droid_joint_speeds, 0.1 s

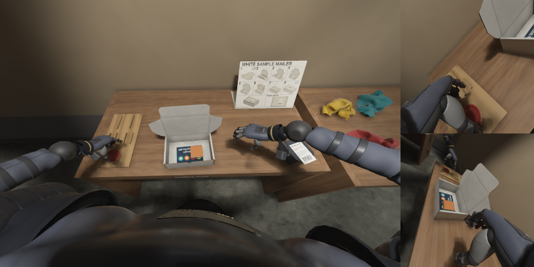R joints 63 62 -90 114 88 -31 -27, 440 -149 172, 5 13 -99, 36 92 14, 72, tips 15 3 124, 21 90 126, 4 90 126, -12 92 121, -27 93 108. L joints -64 71 27 108 60 -21 11, 351 486 97, 0 0 -100, -99 10 0, 68, tips 15 10 123, 15 -103 125, 6 -44 74, -10 -41 66, -21 -39 60. Torso joints 822. Base. Head 8 57. Camera 119 10 720, 53 8 -84, 14 -99 0

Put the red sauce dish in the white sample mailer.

[0.01, 0.01, 0.00, 0.03, -0.03, -0.01, 0.04, 0.25, 0.000, 0.000, 0.000, 0.000, 0.000, 0.000, 0.000, 0.000, 0.000, 0.000, 0.000, 0.000, 0.000, 0.000, 0.000, 0.24, -0.17, 0.01, -0.54, 2.15, -0.23, -2.58, 0.30, 0.000, 0.000, 0.000, 0.000, 0.000, 0.000, 0.000, 0.000, 0.000, 0.000, 0.000, 0.000, 0.000, 0.000, 0.000, -0.006, 0.000, 0.000, 0.00, 0.00, 0.00]
